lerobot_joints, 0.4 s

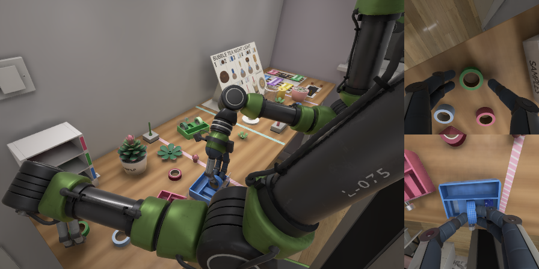R joints -13 -19 120 44 -82 120, 336 -57 859, -6 15 -99, -23 -96 -14, 11, tips 0 -13 144, 12 15 146, -12 15 146. L joints 4 18 76 33 -71 121, 624 203 827, 0 0 -100, 64 -77 0, 59, tips 0 38 146, 12 -37 147, -12 -38 147. Torso joints 667. Base. Camera 240 413 1354, 24 -78 -58, -95 -32 4
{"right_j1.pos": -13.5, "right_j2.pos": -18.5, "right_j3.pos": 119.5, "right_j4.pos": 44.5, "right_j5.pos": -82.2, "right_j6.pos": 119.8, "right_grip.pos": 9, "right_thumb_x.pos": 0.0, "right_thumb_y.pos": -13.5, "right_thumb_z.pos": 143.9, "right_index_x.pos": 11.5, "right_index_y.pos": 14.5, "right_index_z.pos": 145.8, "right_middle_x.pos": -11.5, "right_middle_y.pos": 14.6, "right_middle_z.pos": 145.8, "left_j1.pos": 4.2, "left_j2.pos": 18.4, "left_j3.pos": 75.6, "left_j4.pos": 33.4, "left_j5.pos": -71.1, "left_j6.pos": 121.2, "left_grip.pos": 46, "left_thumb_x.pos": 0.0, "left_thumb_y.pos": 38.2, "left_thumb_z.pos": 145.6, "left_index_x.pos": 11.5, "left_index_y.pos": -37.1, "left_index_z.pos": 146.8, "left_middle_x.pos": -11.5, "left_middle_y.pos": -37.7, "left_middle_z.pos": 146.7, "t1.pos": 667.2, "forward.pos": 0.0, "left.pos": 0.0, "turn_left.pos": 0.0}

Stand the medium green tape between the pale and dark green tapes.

{"right_j1.pos": -21.3, "right_j2.pos": -14.9, "right_j3.pos": 117.4, "right_j4.pos": 33.9, "right_j5.pos": -83.3, "right_j6.pos": 128.4, "right_grip.pos": 0, "right_thumb_x.pos": 0.0, "right_thumb_y.pos": -5.8, "right_thumb_z.pos": 141.1, "right_index_x.pos": 11.5, "right_index_y.pos": 7.6, "right_index_z.pos": 143.6, "right_middle_x.pos": -11.5, "right_middle_y.pos": 7.7, "right_middle_z.pos": 143.6, "left_j1.pos": 4.2, "left_j2.pos": 18.4, "left_j3.pos": 74.1, "left_j4.pos": 33.7, "left_j5.pos": -69.8, "left_j6.pos": 120.3, "left_grip.pos": 28, "left_thumb_x.pos": 0.0, "left_thumb_y.pos": 26.0, "left_thumb_z.pos": 144.2, "left_index_x.pos": 11.5, "left_index_y.pos": -25.8, "left_index_z.pos": 145.9, "left_middle_x.pos": -11.5, "left_middle_y.pos": -26.7, "left_middle_z.pos": 145.8, "t1.pos": 667.2, "forward.pos": -0.3, "left.pos": -0.1, "turn_left.pos": 0.0}
